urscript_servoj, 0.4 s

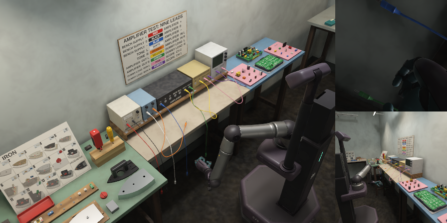R joints -61 80 11 80 -94 90 79, 422 322 507, 48 -85 -23, 87 48 2, 18, tips 17 24 107, 17 70 107, 6 43 74, -10 41 66, -21 39 59. Torso joints 416. Base. Camera -496 1310 2113, 60 -46 -65, -65 -76 -6
servoj([-1.0692, 1.3995, 0.1913, 1.3949, -1.6374, 1.5626, 1.3729])
rq_move(207)
set_thumb([0.017, 0.024, 0.107])
set_index([0.017, 0.070, 0.107])
set_middle([0.006, 0.043, 0.074])
set_ring([-0.010, 0.041, 0.066])
set_little([-0.021, 0.039, 0.059])
set_torso([0.416])
set_base([0.000, 0.000, 0.0000])

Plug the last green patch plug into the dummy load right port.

servoj([-1.0807, 1.4221, 0.1773, 1.3657, -1.6780, 1.5276, 1.3396])
set_thumb([0.017, 0.023, 0.107])
set_ring([-0.010, 0.041, 0.065])
set_base([0.000, 0.000, 0.0003])
